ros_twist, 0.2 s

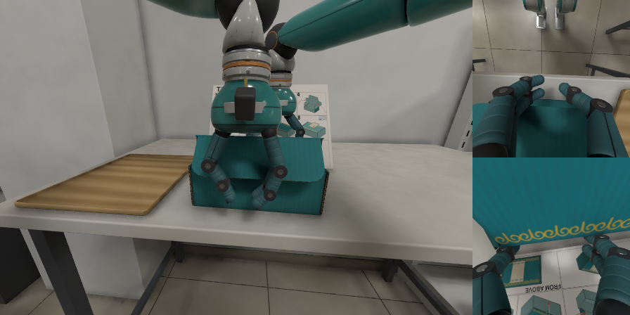R 643 -46 77, 6 1 -100, 13 99 2, 100, tips 0 -59 145, 12 58 147, -12 58 147. L 418 17 69, -10 0 -100, 2 100 0, 22, tips 0 21 145, 12 -19 147, -12 -18 146. Base. Head 5 18. Camera 196 9 193, 95 9 -30, 9 -100 0

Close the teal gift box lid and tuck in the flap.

right_twist: {linear: {x: -0.002, y: -0.001, z: 0.000}, angular: {x: 0.00, y: 0.00, z: 0.00}}
right_gripper: {position: 0.101}
right_thumb: {thumb_x: 0.000, thumb_y: 0.000, thumb_z: 0.000}
right_index: {index_x: 0.000, index_y: 0.000, index_z: 0.000}
right_middle: {middle_x: 0.000, middle_y: 0.000, middle_z: 0.000}
left_twist: {linear: {x: 0.058, y: 0.000, z: 0.081}, angular: {x: 0.00, y: 0.00, z: 0.00}}
left_gripper: {position: 0.022}
left_thumb: {thumb_x: 0.000, thumb_y: 0.000, thumb_z: 0.000}
left_index: {index_x: 0.000, index_y: 0.000, index_z: 0.000}
left_middle: {middle_x: 0.000, middle_y: 0.000, middle_z: 0.000}
cmd_vel: {linear: {x: 0.000, y: 0.000}, angular: {z: 0.00}}
head: {pan: 0.00, tilt: 0.00}
